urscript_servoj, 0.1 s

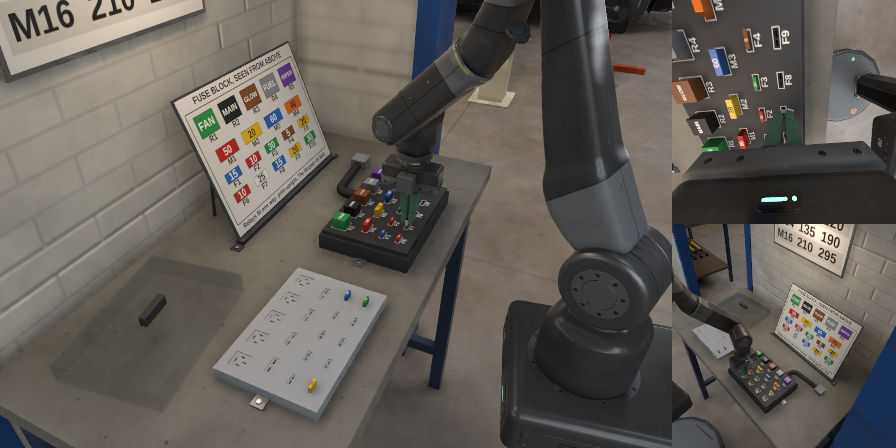R joints 29 32 104 0 44 -109, 381 -255 52, 0 0 -100, -98 18 0, 4. Torso joints 500. Base. Camera 279 631 653, 23 -79 -58, -96 -27 -1
servoj([0.5107, 0.5668, 1.8087, -0.0026, 0.7614, -1.8973])
rq_move(246)
set_torso([0.500])
set_base([0.000, 0.000, 0.0000])

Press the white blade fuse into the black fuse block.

servoj([0.5096, 0.5660, 1.8095, -0.0025, 0.7614, -1.8963])
rq_move(255)
set_base([0.000, 0.000, 0.0001])
